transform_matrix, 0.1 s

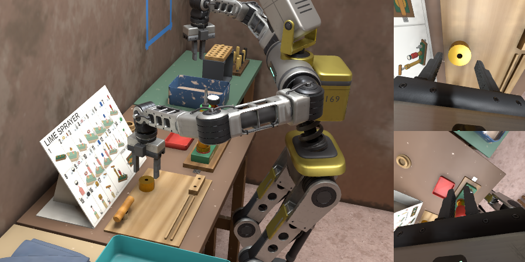R 333 -335 292, 0 0 -100, -91 -42 0, 18. L 510 130 73, 0 0 -100, -87 50 0, 64. Base. Camera 444 1630 1021, -5 -88 -47, -100 4 4
right matrix: 0.417 -0.909 0.000 0.333 -0.909 -0.417 0.001 -0.335 0.000 -0.001 -1.000 0.292; gripper: 0.018
left matrix: -0.497 -0.867 0.001 0.510 -0.867 0.497 -0.001 0.130 0.000 -0.002 -1.000 0.073; gripper: 0.064
base: 0.000 0.000 0.000

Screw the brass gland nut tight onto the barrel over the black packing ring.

right matrix: 0.417 -0.909 0.000 0.333 -0.909 -0.417 0.000 -0.335 0.000 -0.001 -1.000 0.292
left matrix: -0.497 -0.868 0.002 0.510 -0.868 0.497 0.000 0.130 -0.001 -0.002 -1.000 0.071
